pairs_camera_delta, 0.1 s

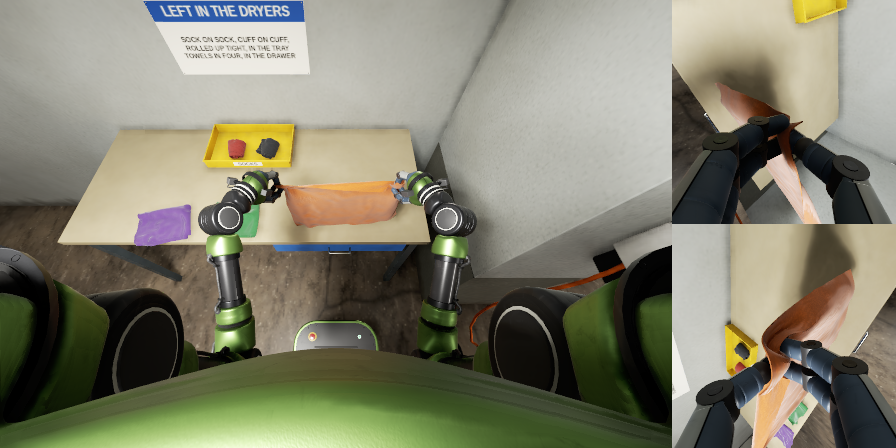R 189 -112 743, -25 -18 95, 30 92 25, 0, tips 0 -6 145, 12 5 146, -12 5 147. L -180 -113 744, 25 -17 95, 31 -92 -25, 0, tips 0 4 145, 12 -4 147, -12 -4 147. Base. Head 0 63. Camera 1784, 0 -45 -89

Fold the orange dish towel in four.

R: position x=+1 y=+25 z=-8 rotation rx=-2.6 ry=+0.2 rz=-1.8 thumb thumb_x=+0 thumb_y=+23 thumb_z=-14 index index_x=+0 index_y=-18 index_z=-9 middle middle_x=+0 middle_y=-19 middle_z=-9 | L: position x=-1 y=+26 z=-9 rotation rx=-2.1 ry=-0.4 rz=+1.3 grip=+1 thumb thumb_x=+0 thumb_y=-24 thumb_z=-15 index index_x=+0 index_y=+19 index_z=-10 middle middle_x=+0 middle_y=+20 middle_z=-11 | base forward=+0 left=+0 turn_left=+0.0 | head pan=+0.1 tilt=+0.0
